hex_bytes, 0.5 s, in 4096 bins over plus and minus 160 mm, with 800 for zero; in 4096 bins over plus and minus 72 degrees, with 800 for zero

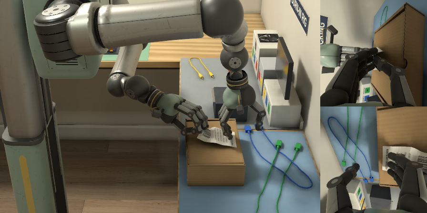R 231 824 1284, 17 99 1, -99 17 2, 68, tips 0 -44 145, 23 41 147, 0 41 146, -23 42 147. L 106 822 1288, 81 31 -50, -36 93 1, 0, tips 0 7 144, 23 0 144, 0 -6 147, -23 -2 145. Base. Camera 943, -1 50 86, 100 2 0

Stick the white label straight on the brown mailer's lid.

8018248ED80080080075C8008008008008008008008008008008008007F97FB7FA800800800FFF800800800800800800800800800800800800800800800
